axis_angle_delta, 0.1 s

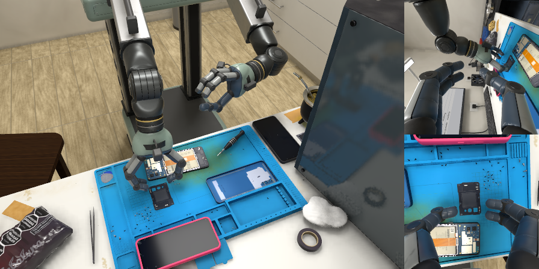R 775 -264 30, 35 -10 -93, -5 -99 9, 45, tips 0 -32 129, 12 30 130, -12 30 130. L 686 -106 177, 31 -95 0, 0 0 -100, 28, tips 0 23 145, 12 -22 147, -12 -22 147. Camera 1240 -338 660, -65 26 -71, 38 93 0

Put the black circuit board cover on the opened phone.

right position: 1.6 -0.1 -0.8; rotation: -0.24 -0.92 0.31 3.5; gripper: 4.6; thumb: 0.0 0.0 0.0; index: 0.0 0.0 0.0; middle: 0.0 0.0 0.0
left gripper: 2.8; thumb: 0.0 0.0 0.0; index: 0.0 0.0 0.0; middle: 0.0 0.0 0.0
